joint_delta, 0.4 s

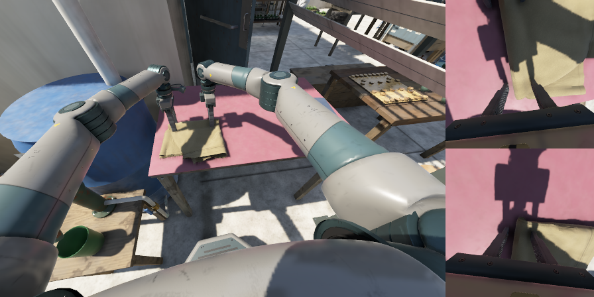R joints 84 8 -94 45 -87 88 -50, 753 -85 19, -13 1 -99, -99 5 13, 60. L joints 80 9 -82 44 82 -93 -58, 760 114 18, -13 0 -99, -99 5 13, 61. Torso joints 657. Base. Head -12 52. Camera 130 -16 575, 60 -13 -79, -21 -98 0

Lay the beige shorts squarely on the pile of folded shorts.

R499505499513500499508496 L498505501514500499508496 B500500500
